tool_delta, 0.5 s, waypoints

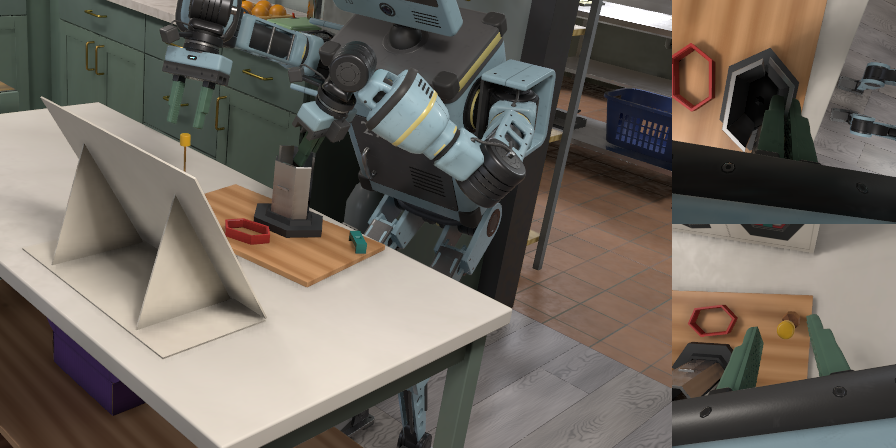R -220 452 1472, -12 93 -34, -92 2 39, 43. L -5 504 1479, -33 91 25, 61 0 80, 3. Camera 640, 4 39 92, 99 -11 0

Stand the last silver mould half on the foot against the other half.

R500500500 L494495514500499500497
